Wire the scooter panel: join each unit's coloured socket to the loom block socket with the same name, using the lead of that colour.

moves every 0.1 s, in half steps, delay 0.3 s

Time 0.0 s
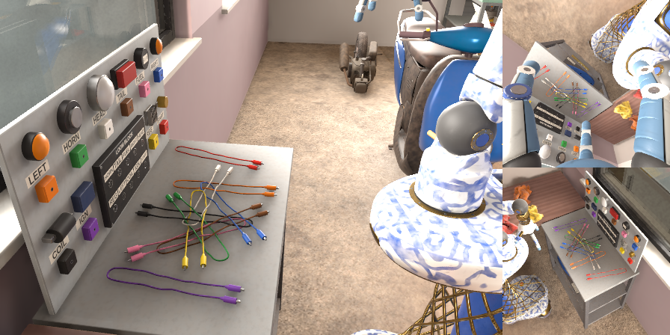C531 R580549518500600500508500400142t500418647i571541647m429541647e634512463

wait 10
R495508502t500506500i495497500m505497500
R490514505t500512500i490494500m510494500
R492510504t500511500i490494500m510494500
Rt500509499i491495499m509495499
R500500500t500506500i491495500m509495500
Rt500505500i490495500m510495500
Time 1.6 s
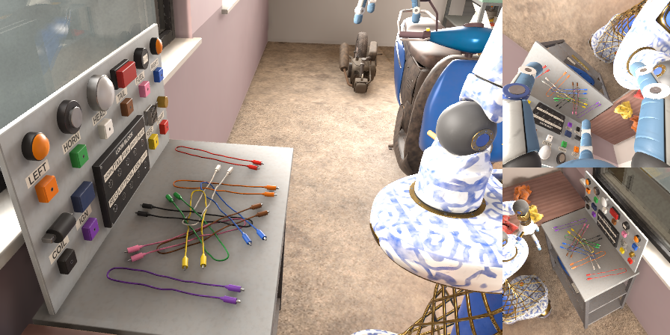C531 R579551518500600500508500400130t500427647i563536647m437536647e633512463

Rt500506500i490494500m510494500
Rt500507500i490494500m510494500
Rt500508500i490494500m510494500
Rt500508500i490494499m510494499 B502498498
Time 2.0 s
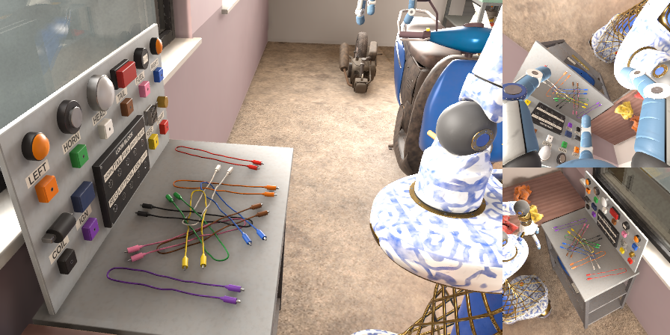C531 R578551518500600500508500400107t500435647i552530647m448530647e633512463

Rt500508500i490494495m510494495 B509490490
Rt500508500i490494490m510494490 B520479478
Rt500508500i489494487m511494487 B530469466
Rt500511496i490494491m510494491 B536462459
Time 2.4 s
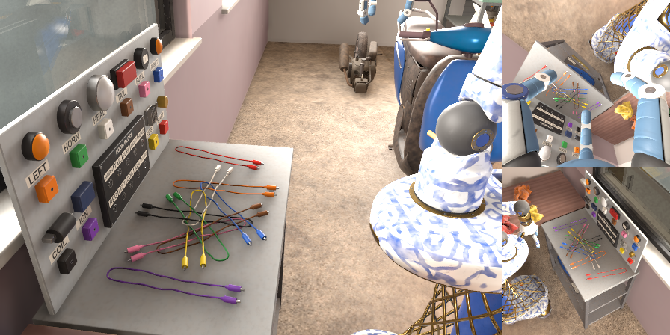C531 R578551519500600500508500400085t500444647i541524647m459524647e633512464

Rt500512491i490494495m510494495 B538458456
Rt500512489i491495499m509495499 B537459457
Rt500511490i490494499m510494499 B533463461
Rt500510494i495497500m505497500 B526472470
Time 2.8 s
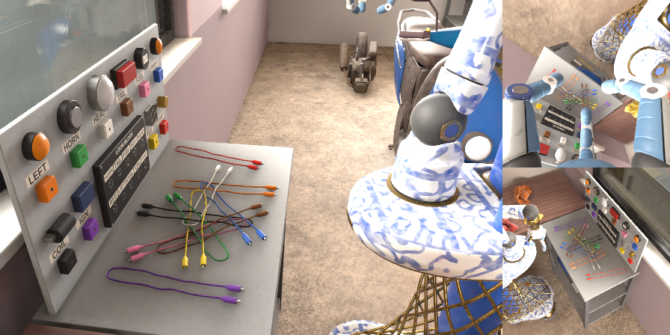C531 R571551536500600500498500400053t500458645i526515633m474515633e619512478

Rt500507497i495497500m505497500 B516484482
Rt500506499i496498500m504498500
Rt500505500
Rt500505500
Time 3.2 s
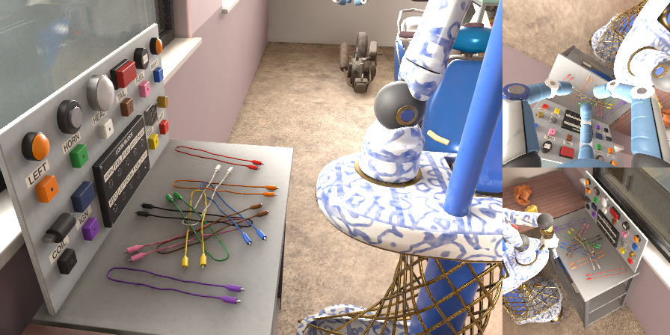C531 R566551556500600500487500401029t500472633i517510633m483510633e609512491

Rt500506500
Rt500505500
Rt500505500
Rt500502499i496498498m504498498
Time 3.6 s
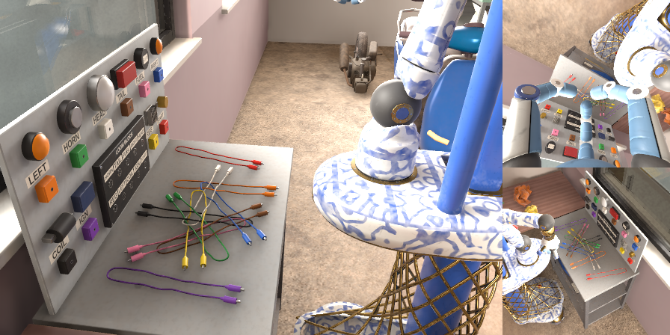C531 R567551556500600500487500401019t500478633i513508633m487508633e609512490

Rt500501500i501500500m499500500
Rt500501500i501500500m499500500
hold
hold
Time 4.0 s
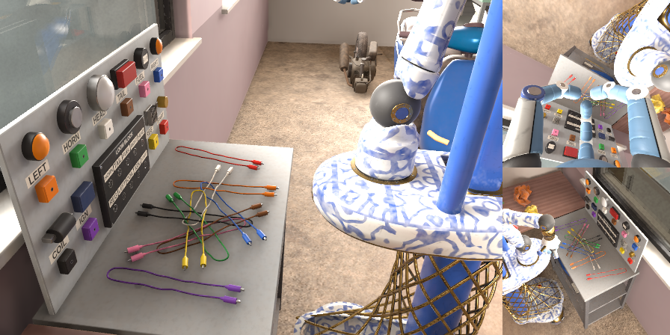C531 R567551556500600500487500401015t500483632i513507632m487507632e609512490

R500504500
R500514500e500514500
R500526500e500530500
R500538500e500542500
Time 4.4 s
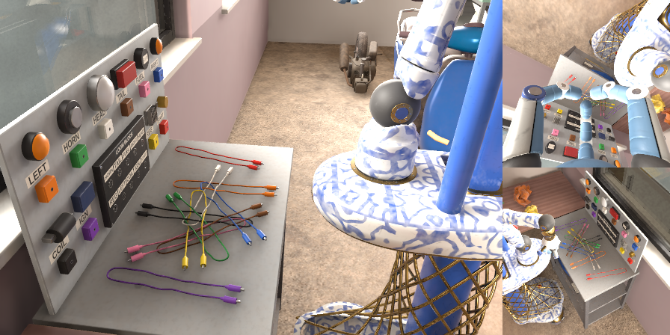C531 R567551556500600500487500401015t500484632i513507632m487507632e609512490

R500546500e502544501
R500554500e503544499
R500552500e503544499
R500546500e500544500
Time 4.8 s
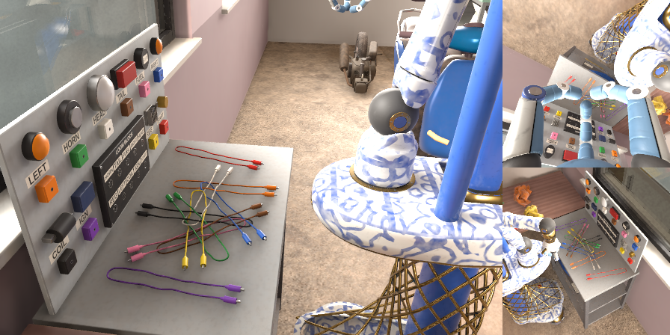C531 R567559556500600500487500401015t500484632i513507632m487507632e609520491

R500542500e500544500
R500542500e500544500
R500542500e500544500
R500542500e500542500
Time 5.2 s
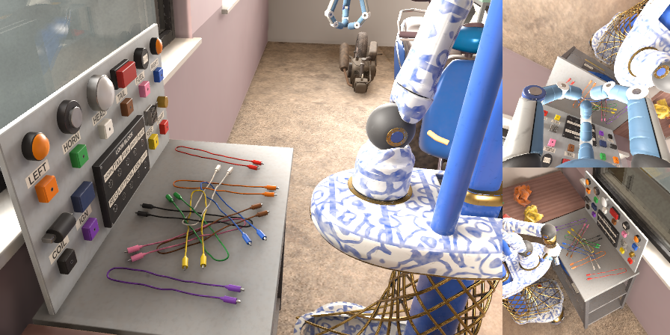C531 R567569556500600500487500401015t500484632i513507632m487507632e609527490

R500542500e500542500
R500542500e500542500
R500538500e498542499
R500542500e500542500
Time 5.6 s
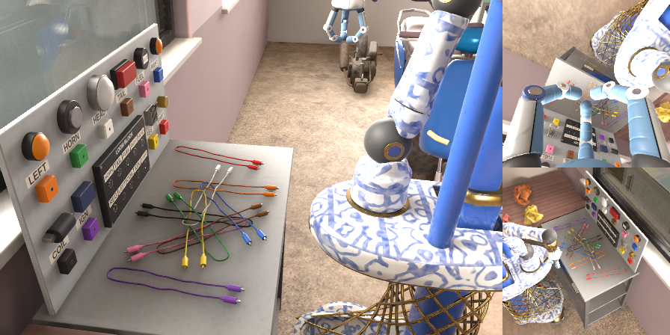C531 R567579556500600500487500401015t500484632i513507632m487507632e609538490

R500540500e500542500
R500540500e499542502
R500538500e497542501
R500530500e496540501
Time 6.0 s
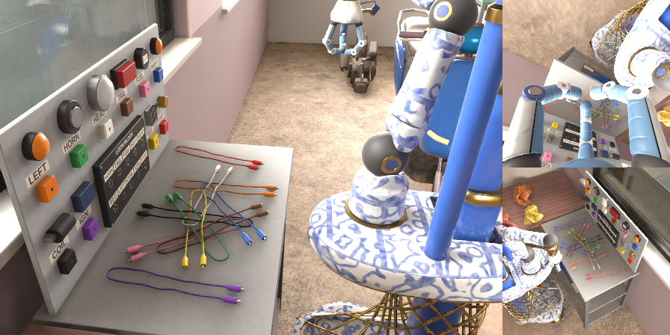C531 R567588556500600500487500401015t500484632i513507632m487507632e609547490

R500518500e496528501
hold
hold
R497488501
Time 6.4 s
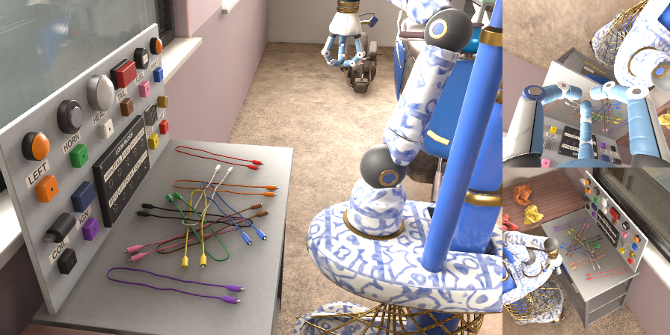C531 R567594556500600500487500401015t500484632i513507632m487507632e609554490

R489478500
R457492502499500497500
R424520505496500494500
R401554510491500488500
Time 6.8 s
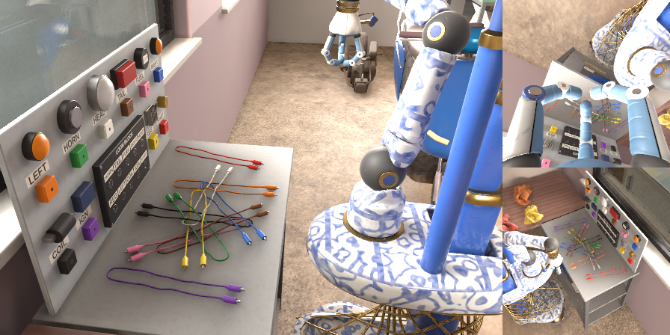C531 R566593556500600500487500401015t500484632i513507632m487507632e608555491

R395578509487498483500
R393590509488498481500
R395596509488500481500
R402602512486500480500
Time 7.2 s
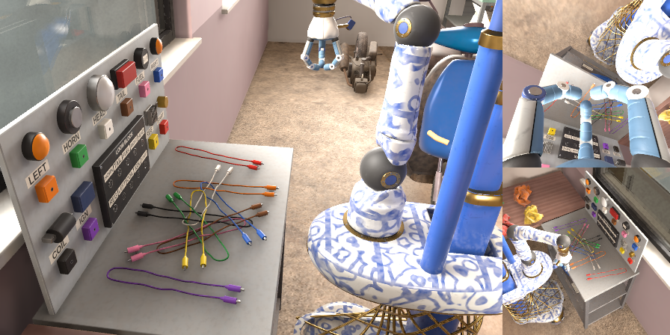C531 R548602557508599493487494401015t500484632i513507632m487507632e581552491

R405606511486500480500
R405610511485498482500
R407610510485498482500
R410612508485500482500e400596554
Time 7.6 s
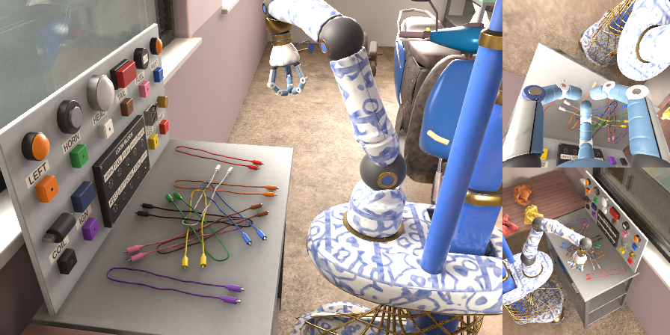C531 R527623559523596483486486402015t500484632i513507632m487507632e545562495

R414614508485500482500e413606554
R421614508486500485500e428608555
R430614507489500488500
R446602504494500494500
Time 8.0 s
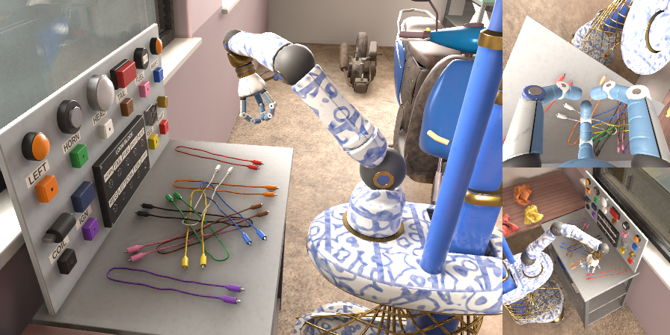C531 R510643560535590474484478404015t500484632i513507632m487507632e528576503

R461584503
R478556503
R491534501
R497516501
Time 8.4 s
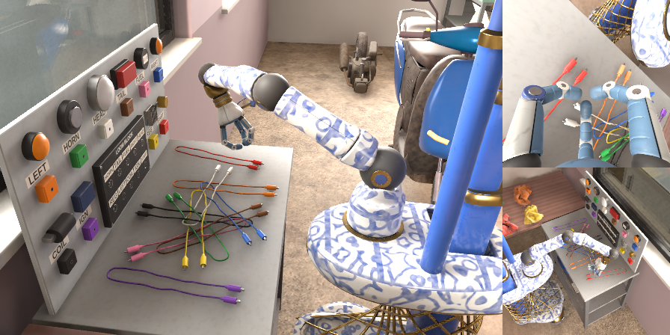C531 R497665561543584468483473405015t500484632i513507632m487507632e516598514

hold
R500500500
hold
hold
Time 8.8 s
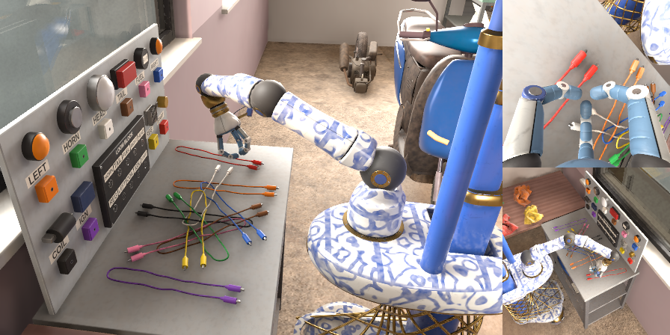C531 R495671562543585468483473405015t500484632i513507632m487507632e514603516

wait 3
R513512492501500498500
R524524485
R527532484e494492475
R521534488e492500480
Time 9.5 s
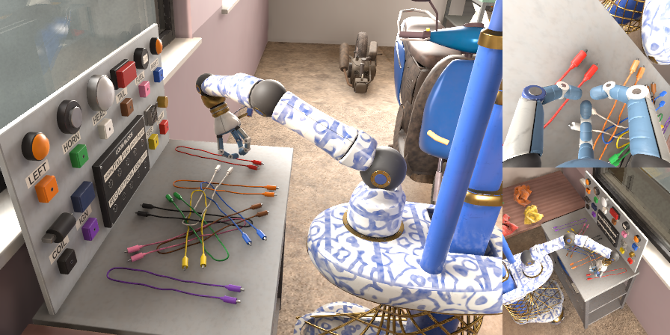C531 R496672561543585468482473405015t500484632i513507632m487507632e514602515

R513532494
R505526498t500503500i498499500m502499500
R500518500t500505500i496498500m504498500
R498514499i500501500
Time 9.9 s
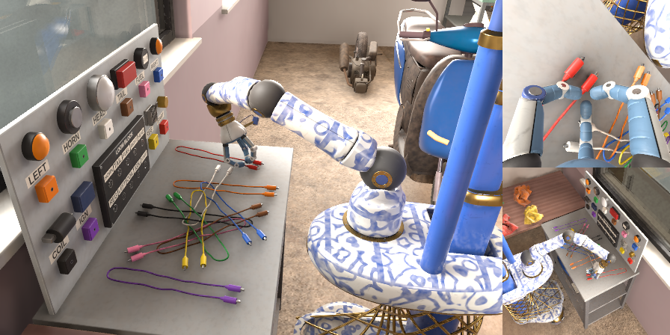C531 R500679558543585468482474405015t500484632i513507632m487507632e513601512

R499516497t500504500m504498500
R499518497t500499500i500501501m504498500
Rt500499500i501501501m504498500
Ri501501502m504497501
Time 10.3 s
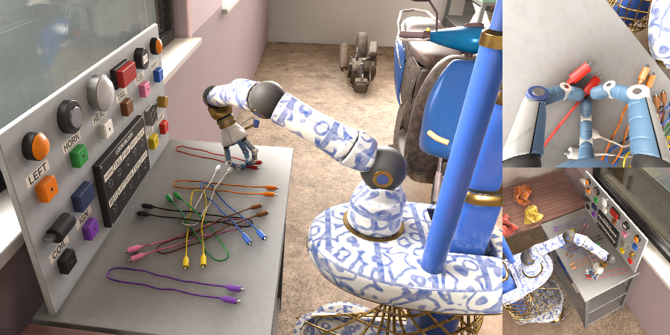C531 R501680559543585469482474405010t500488632i515507631m490506632e513602512

Rt500501500i499500501m501498499
R501512498t500503499i496499500m503497497
R501506498i496499499
R499498496
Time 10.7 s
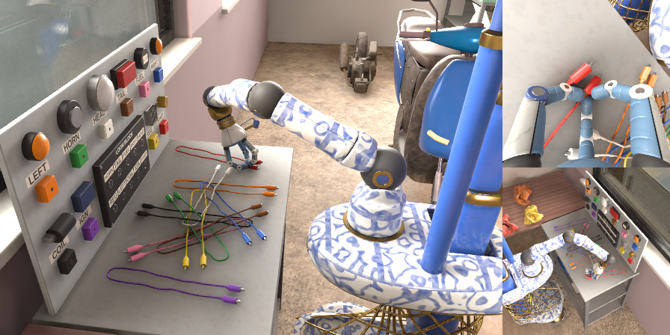C531 R501681559543585469482475405008t500489632i516508631m494505633e513602511

R499488496
R501480498
R500474500t500503499i498499500m504496497
R500470500t500504498i497499499m505496496
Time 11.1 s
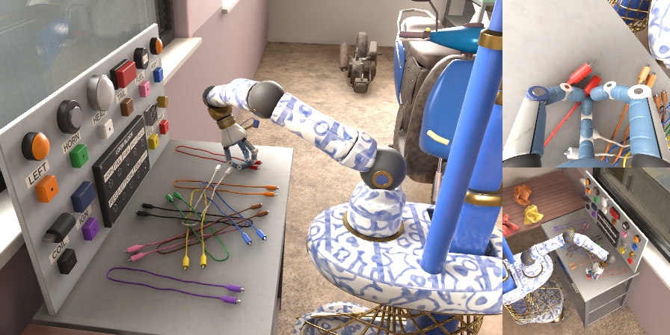C531 R501680558543585469482474405007t500489632i513507630m494505632e513602511

R500468500i497498499m506495495
R500470500t500505497i497498498m506494494
R500482500
R500494500t500505497i498499499
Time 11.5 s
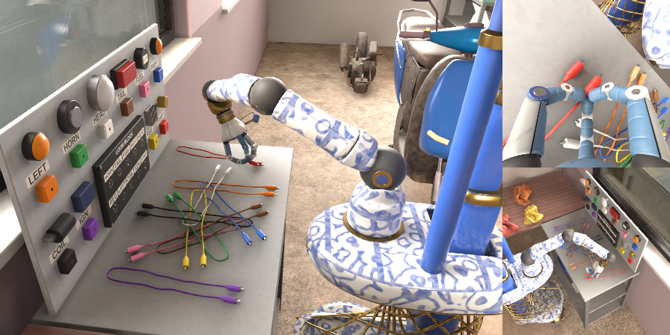C531 R501675558543585469482474405004t500490632i511506629m495505632e514599511

Rm506494495
hold
R500498500t500506497i497499499m507493494
R500486500i496498498m508493493
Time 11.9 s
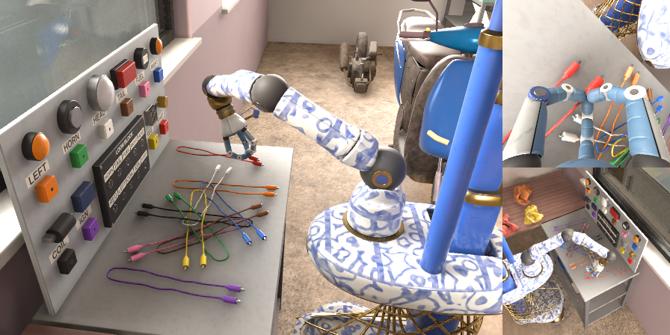C531 R501671558543585469482474405002t500491632i509505629m495505632e515597511

R501470498502502501500t500507496e501492492
R496450492508514501500i496498498m509492493
R489434488516530502500
R484428484526546505500t500508495i495497497m510491491
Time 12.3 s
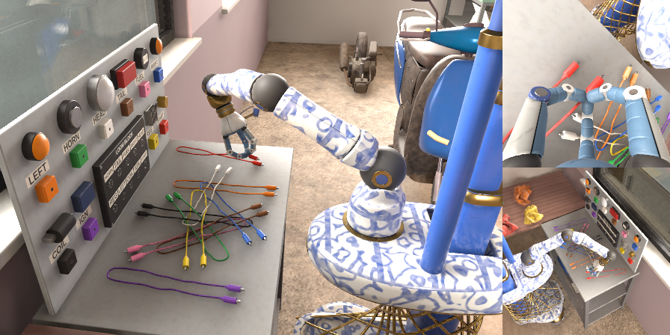C531 R501669558543585469482474405001t500491632i509505629m495505632e515597511

R479436482530558506500t500510494i492496495m512490489
R476444479529566508500t500511492i491495493m514489487e517458453
R472450477526568509500t500512491i489495492m516488485
R464456475524570511500t500513490i488494491m517487484
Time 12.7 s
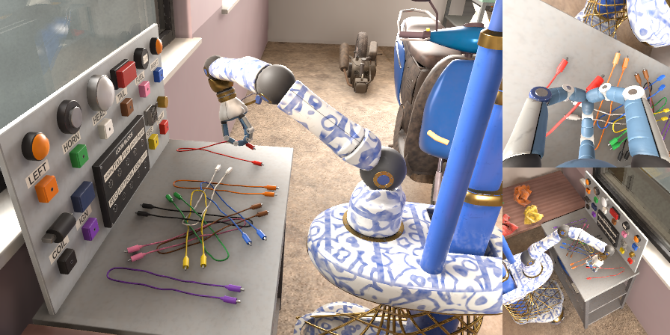C531 R498656556533590472459487410001t500492632i509504629m495505633e518590506

R461462473519570511500t500514490m518487483
R456472469517570512500t500514489i487495490m518486482e512480449
R452480468514572514500t500515489i486494490m519486481e507486445
R450492467510572514500t500515488i485494489m519485480e506490447
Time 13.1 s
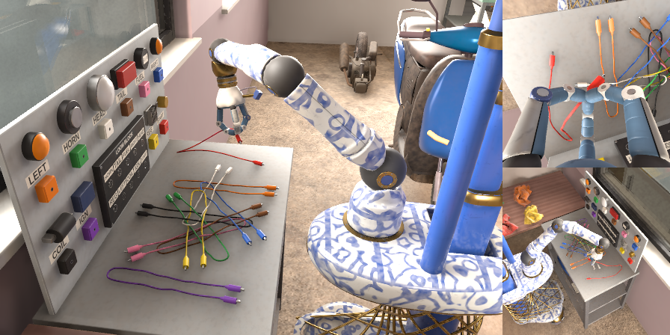C531 R489645550511597478417497445000t500492633i508502629m496506633e522580493

R451500470507572515500i485494488m520485479e505492449
R449510471504574518500t500516487i485493487e503498448
R451518472500572519500e503502448
R450524474497572520500e501506449
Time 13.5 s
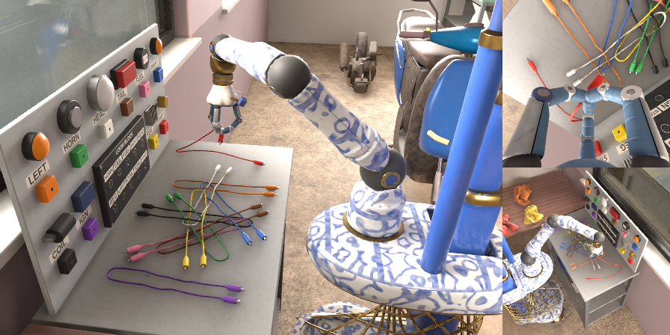C531 R480643545494599485401492488000t500493633i508502629m496506634e523578485

R452528474495570521500e500508451
R453532477491570525500e500510453
R456534480487568525500e500512458
R455538482484568528500e499514461
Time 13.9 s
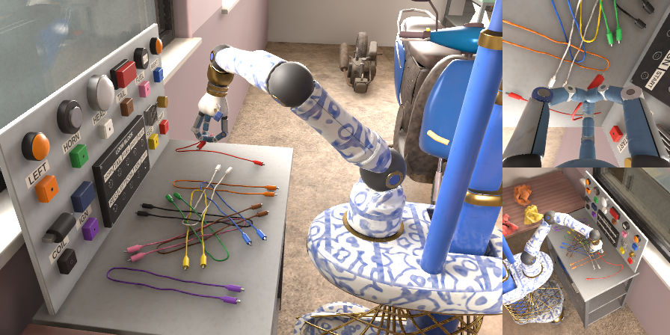C531 R467648538472596494414478546000t500493633i508502629m496507634e524579471

R454538481482564527500e497514465
R448542484480560527500e492518469
R443546486480556527500e485526478
R438544489485536518500e479532488
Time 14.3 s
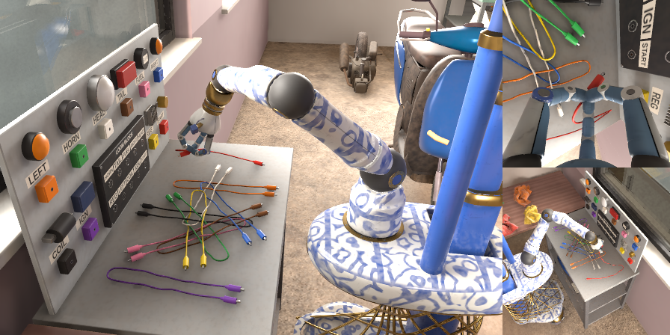C531 R457656535454589502452473583000t500493633i508502629m496507634e523582463

R439536491492518510500e474534501
R450524497e476528507
R468510501e485518507
R485502501t500514488i486494489m519485481
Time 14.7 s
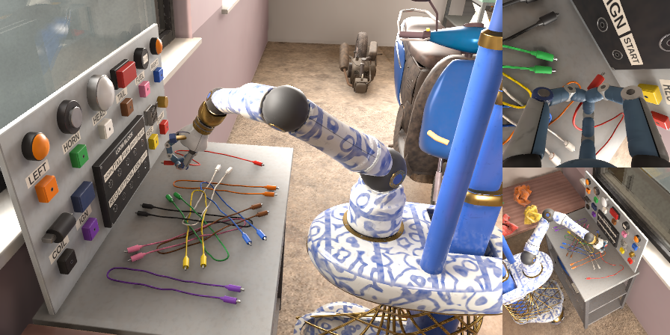C531 R444664532444582508481478596000t500493633i508502629m496507634e519588461

Rt500512491i490496492m515487485
hold
R500500500
hold
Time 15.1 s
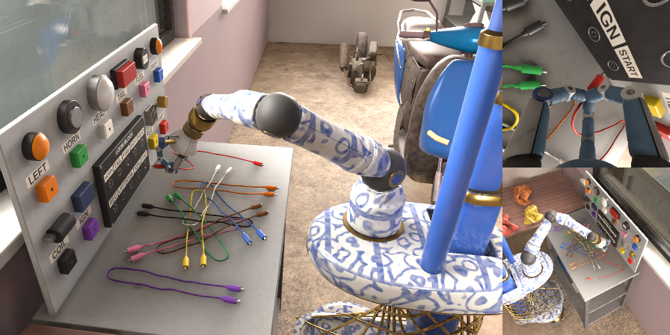C531 R439666533444582508482478596000t500493633i508502630m496506634e517591462

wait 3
R496498501497502501500
R491498501496506501500
R489498502494510498500
R487496502492512499500
R487496502492510499500
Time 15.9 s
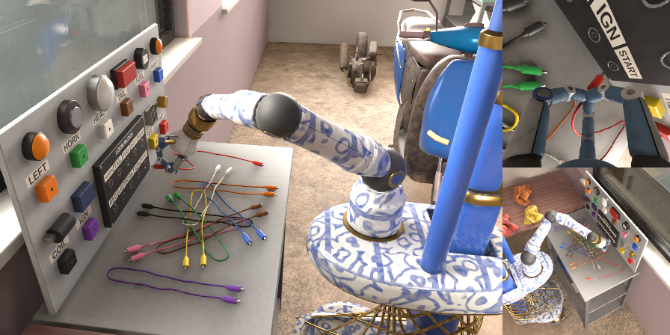C531 R439666533443582508482479596000t500493633i508502630m496507634e517591462

R489498500494506500500
R491500501498504499500
R491500501
R491500501
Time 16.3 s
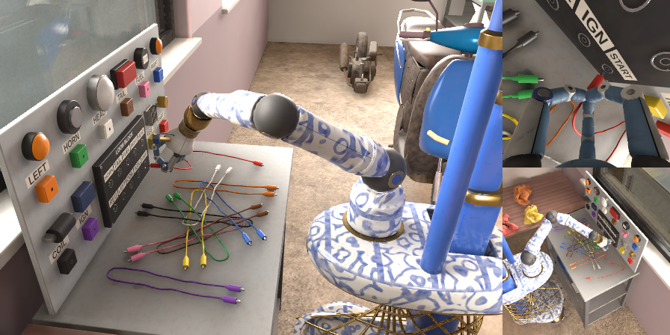C531 R436665533444583507489484598000t500493633i508502630m496507634e515592463

R493500502
R491498501500500506500
R489498502500500511500
R487500502502500513500t500513490i488495491m517486483
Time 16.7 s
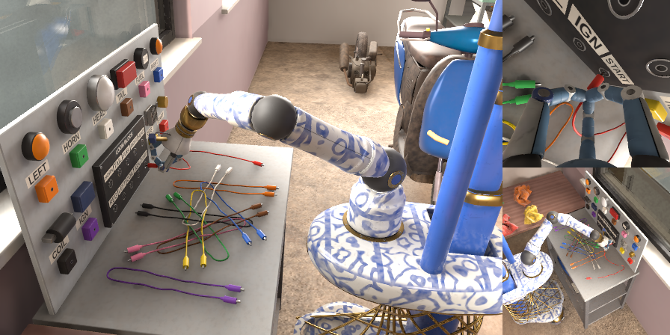C531 R434665533445583508491485598000t500493633i508502630m496507634e514593464

R485502501502500511500t500515488i486494489m519485481
R482500498503500510500t500516487i484493487m521484478
R479500499502500507500
R481502500501500504500
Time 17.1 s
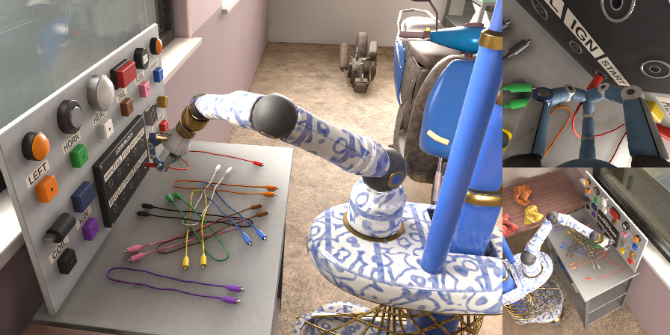C531 R433665533440580508492484598000t500493633i508502630m496507634e515592464

R478500501
hold
hold
R487500500e496508499
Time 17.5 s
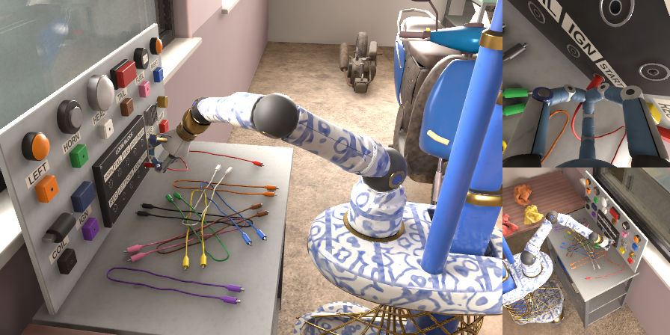C531 R432665533437577509493482598000t500493633i508502629m496507634e515592464

R496500499e499504497
R503500499e501500498
R504500499
R504500499
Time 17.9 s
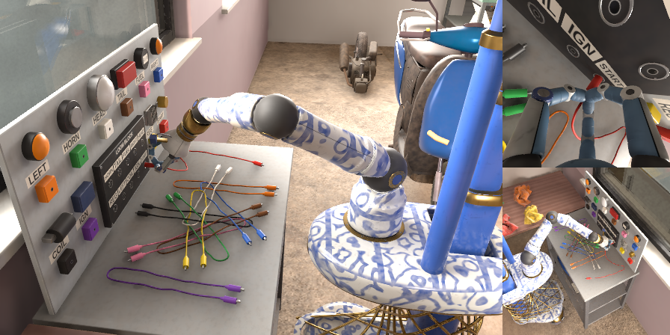C531 R432665533436576509493482598000t500493633i508502630m496507634e515592463

Rt500513490i488495491m517486483
Rt500514489i487495490m518485482
Rt500515488i486494488m519484480
Rt500515487i485493487m520485479
Rt500510491i489496492m514488485
Rt500500496i498501498m502496494
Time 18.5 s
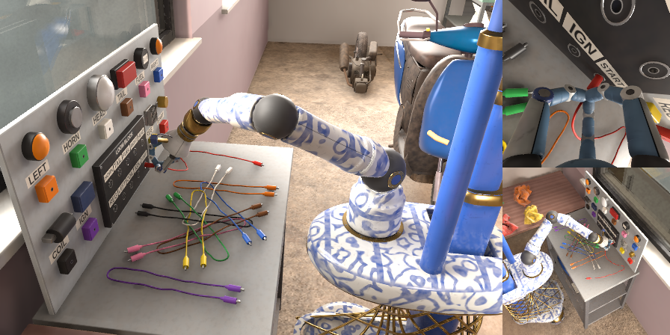C531 R432665533436576509493482598000t500493634i508502630m496507634e515592463

R504498499t500492499i505505502m492501498
Rt500491499m490502498
Rt500492501m489502500
Rt500497500i503502501
Rm498500501
Rt500501500m501499501
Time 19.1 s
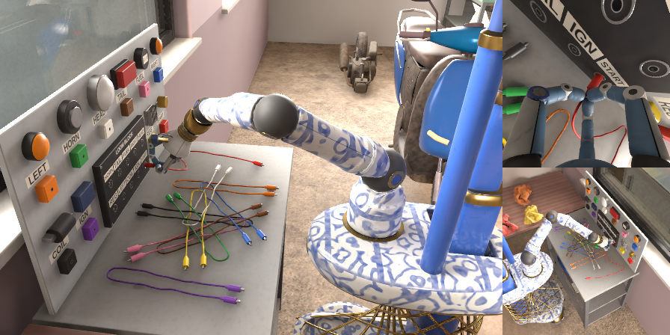C531 R433665533436576509493482598011t500486632i511506632m489508632e516592463

R502500501
R504498499
R513492498
R525484496
R544474484501500496500
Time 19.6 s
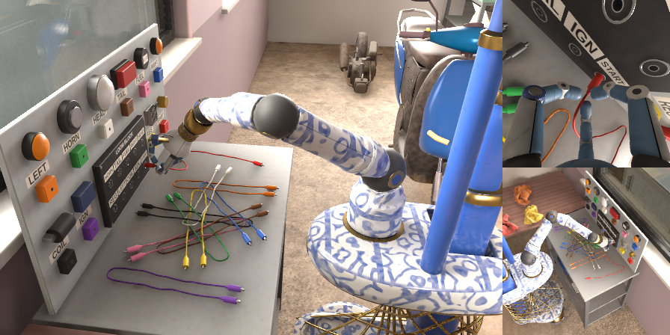C531 R433665533436576509493482598015t500485633i513508632m486508633e516592463

R559468464505502491500e545464452
R556480431509504486500e553476423
R540498400510504484500e554494407
R514520388510504484500e542518407
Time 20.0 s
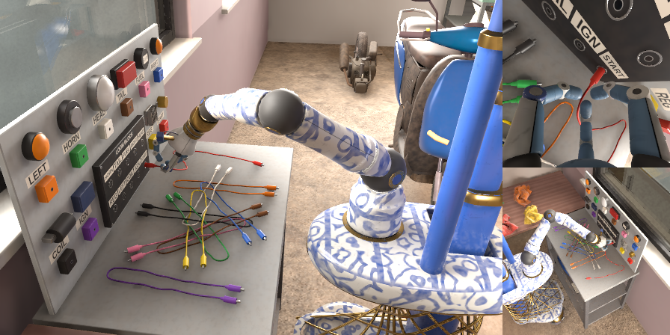C531 R438662532437577509492482598015t500485633i514508632m486507633e519587461

R492536395508504484500e523540417
R471544420507502487500e501552443
R463542449505502493500
R466534475501500496500
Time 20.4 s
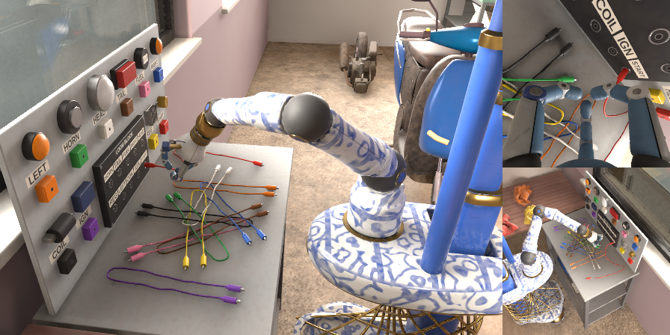C531 R447662511446582517493476597015t500485633i514508632m486507633e531588439

R477522492
R489508500
R497502501
hold
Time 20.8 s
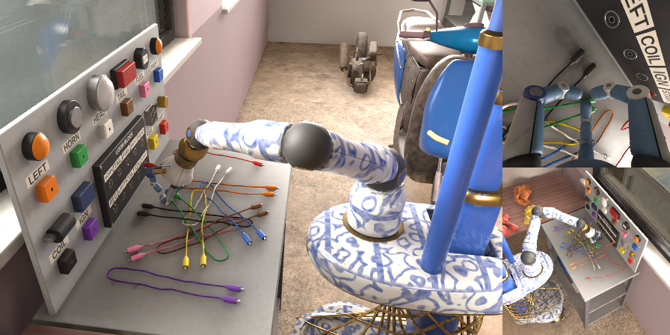C531 R440670501451585520492473596015t500485633i514508632m486507633e528596435

hold
hold
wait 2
R487512502
R473524503
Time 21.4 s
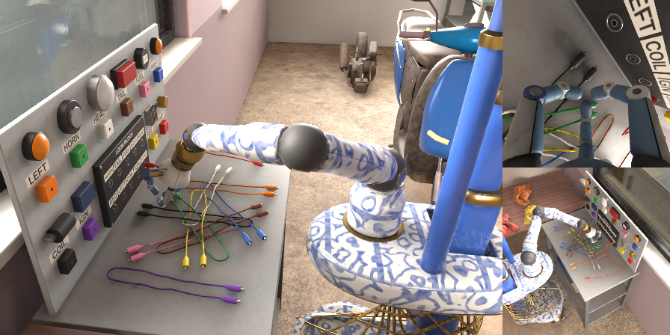C531 R439671502450585519492474596015t500485633i514508632m486507633e527596436

R471534505
R477534505
R489530502
R496524501t500503500i498499500m503499499
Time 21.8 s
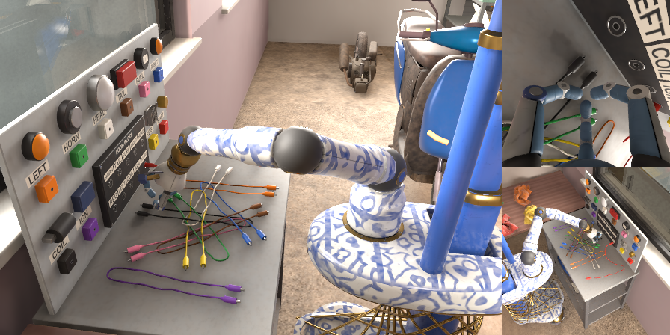C531 R435676502451585519492474596015t500485633i514508632m486507633e524599437

R500516500t500505500i496498500m505497499
R500512500e497510497
R501512503t500505500i500500501m502499500e498512495
R500514500501500498500t500505500m500501500
